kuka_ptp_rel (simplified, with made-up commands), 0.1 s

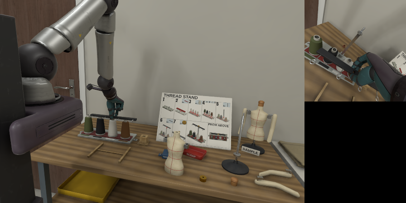R joints 20 49 18 115 15 -19 -30, 541 -16 158, 0 0 -100, 100 1 0, 15, tips 15 32 124, 23 62 125, 6 62 125, -10 41 58, -22 41 53. Torso joints 844. Base. Camera -409 -461 507, 94 23 -24, 24 -97 5

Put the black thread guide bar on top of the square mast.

PTP_REL {A1 -4.22, A2 -2.47, A3 -3.60, A4 -1.83, A5 2.81, A6 4.20, A7 -0.33}
GRIP(0.2)
SET_ring({ring_x -0.9, ring_y 0.8, ring_z -0.6})
SET_little({little_x -0.3, little_y 0.8, little_z -1.1})
